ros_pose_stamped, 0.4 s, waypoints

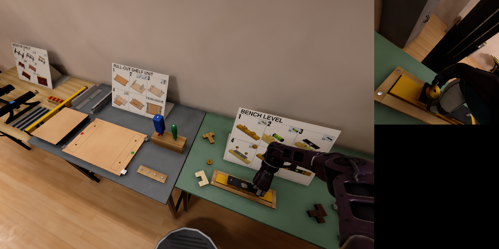R 379 -283 886, 0 0 -100, -92 39 0, 32, tips 13 17 104, 20 62 105, 5 62 105, -9 34 54, -18 33 48. Base. Camera 128 8 1585, 64 8 -77, 13 -99 0
pose: {position: {x: 0.3794, y: -0.2834, z: 0.8864}, orientation: {x: 0.550, y: -0.835, z: 0.001, w: 0.003}}
gripper: {position: 0.0323}
thumb: {thumb_x: 0.0125, thumb_y: 0.0170, thumb_z: 0.1039}
index: {index_x: 0.0200, index_y: 0.0616, index_z: 0.1050}
middle: {middle_x: 0.0054, middle_y: 0.0621, middle_z: 0.1053}
ring: {ring_x: -0.0087, ring_y: 0.0343, ring_z: 0.0537}
little: {little_x: -0.0180, little_y: 0.0331, little_z: 0.0482}
base: {forward: 0.0000, left: 0.0000, turn_left: 0.000}

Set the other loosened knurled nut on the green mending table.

pose: {position: {x: 0.3789, y: -0.2838, z: 0.8868}, orientation: {x: 0.086, y: -0.996, z: 0.003, w: -0.002}}
gripper: {position: 0.0327}
thumb: {thumb_x: 0.0116, thumb_y: 0.0162, thumb_z: 0.1039}
index: {index_x: 0.0200, index_y: 0.0623, index_z: 0.1050}
middle: {middle_x: 0.0054, middle_y: 0.0631, middle_z: 0.1054}
ring: {ring_x: -0.0087, ring_y: 0.0342, ring_z: 0.0548}
little: {little_x: -0.0176, little_y: 0.0331, little_z: 0.0481}
base: {forward: 0.0001, left: 0.0002, turn_left: 0.000}
